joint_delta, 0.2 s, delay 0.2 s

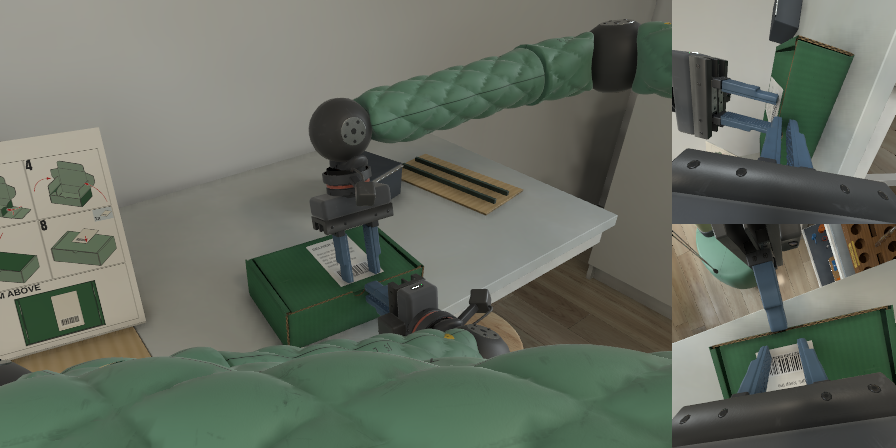R joints 81 23 -92 95 98 -86 -92, 709 61 83, -29 9 -95, 28 96 0, 36. L joints 82 41 -124 129 -25 -77 23, 669 73 65, 94 -28 -20, -19 6 -98, 8. Torso joints 669. Base. Camera 270 556 567, 60 -61 -52, -71 -70 0

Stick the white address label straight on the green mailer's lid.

R497500501508500501508500 L500500500499501502500501 B500500500
